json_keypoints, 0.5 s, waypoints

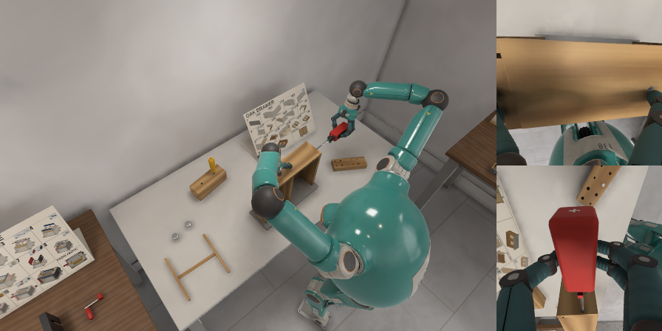R 342 -403 271, 3 21 -98, -98 20 1, 35, tips 0 -27 145, 12 25 146, -12 25 145. L 429 14 264, -3 -17 -98, -20 -96 17, 126, tips 0 92 134, 12 -93 134, -12 -93 134. Base. Camera 42 684 1403, 37 -47 -80, -79 -61 -2
{"right": {"points": [337.9, -428.4, 388.1, 368.6, -408.8, 270.5, 314.8, -397.8, 271.2], "thumb": [0.0, -27.4, 145.3], "index": [11.5, 24.7, 145.6], "middle": [-11.5, 24.6, 145.1]}, "left": {"points": [432.6, 35.0, 382.3, 414.8, -56.1, 276.8, 443.9, 84.8, 251.4], "thumb": [0.0, 92.3, 134.2], "index": [11.5, -92.5, 134.0], "middle": [-11.5, -93.1, 133.9]}, "base": [0.0, 0.0, 0.000]}

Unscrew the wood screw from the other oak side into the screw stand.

{"right": {"points": [338.1, -424.1, 388.4, 363.2, -400.9, 271.5, 323.6, -393.1, 271.6], "thumb": [0.0, 17.0, 119.5], "index": [11.5, -9.9, 131.2], "middle": [-11.5, -9.1, 131.6]}, "left": {"points": [428.9, 24.0, 380.3, 410.8, -66.8, 274.7, 440.5, 74.0, 249.6], "thumb": [0.0, 89.6, 136.0], "index": [11.5, -71.9, 145.0], "middle": [-11.5, -71.9, 145.0]}, "base": [0.0, -0.1, 0.000]}
